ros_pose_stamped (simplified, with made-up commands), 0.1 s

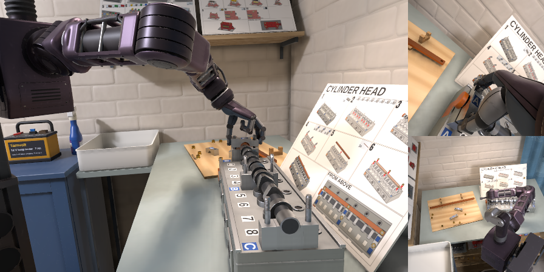R 403 -426 125, 0 -2 -100, 64 -77 1, 69, tips 13 -1 105, 21 81 106, 5 81 105, -8 36 47, -18 35 43. Base. Camera -203 -811 294, 74 64 -21, 65 -76 -5
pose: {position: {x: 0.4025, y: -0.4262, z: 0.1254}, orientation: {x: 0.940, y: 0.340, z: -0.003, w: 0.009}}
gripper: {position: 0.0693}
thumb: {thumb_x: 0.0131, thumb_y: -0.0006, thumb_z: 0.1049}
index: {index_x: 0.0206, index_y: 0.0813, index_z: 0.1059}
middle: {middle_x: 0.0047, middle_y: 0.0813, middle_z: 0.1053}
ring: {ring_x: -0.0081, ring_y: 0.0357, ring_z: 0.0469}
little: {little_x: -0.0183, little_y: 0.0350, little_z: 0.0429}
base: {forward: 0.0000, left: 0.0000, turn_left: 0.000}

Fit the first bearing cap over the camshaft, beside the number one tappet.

pose: {position: {x: 0.4025, y: -0.4263, z: 0.1202}, orientation: {x: 0.940, y: 0.340, z: -0.003, w: 0.009}}
gripper: {position: 0.0540}
thumb: {thumb_x: 0.0143, thumb_y: 0.0186, thumb_z: 0.1055}
index: {index_x: 0.0201, index_y: 0.0710, index_z: 0.1073}
middle: {middle_x: 0.0044, middle_y: 0.0716, middle_z: 0.1052}
ring: {ring_x: -0.0081, ring_y: 0.0354, ring_z: 0.0471}
little: {little_x: -0.0180, little_y: 0.0350, little_z: 0.0428}
